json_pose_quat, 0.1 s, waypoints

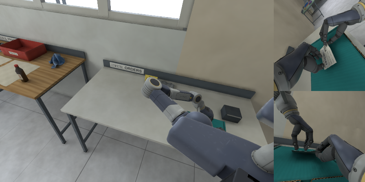R 390 129 135, 71 49 -50, 63 -12 77, 0, tips 16 38 123, 21 48 125, 4 50 125, -13 47 122, -27 49 109. L 410 208 133, 7 -2 -100, -50 86 -5, 22, tips 15 -28 124, 21 -65 126, 4 -65 125, -13 -66 122, -27 -68 109. Base. Camera -363 179 923, 57 48 -66, 67 -74 4
{"right": {"position": [0.390, 0.129, 0.135], "rotation": [0.122, 0.571, 0.651, 0.484], "gripper": 0.000, "thumb": [0.016, 0.038, 0.123], "index": [0.021, 0.048, 0.125], "middle": [0.004, 0.050, 0.125], "ring": [-0.013, 0.047, 0.122], "little": [-0.027, 0.049, 0.109]}, "left": {"position": [0.410, 0.208, 0.133], "rotation": [0.029, -0.262, 0.964, -0.021], "gripper": 0.022, "thumb": [0.015, -0.028, 0.124], "index": [0.021, -0.065, 0.126], "middle": [0.004, -0.065, 0.125], "ring": [-0.013, -0.066, 0.122], "little": [-0.027, -0.068, 0.109]}, "base": [0.000, 0.000, 0.000]}

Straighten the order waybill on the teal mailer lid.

{"right": {"position": [0.391, 0.129, 0.136], "thumb": [0.017, 0.047, 0.120], "index": [0.020, 0.042, 0.122], "middle": [0.004, 0.048, 0.124], "ring": [-0.013, 0.046, 0.122], "little": [-0.027, 0.050, 0.109]}, "left": {"position": [0.411, 0.209, 0.133]}}
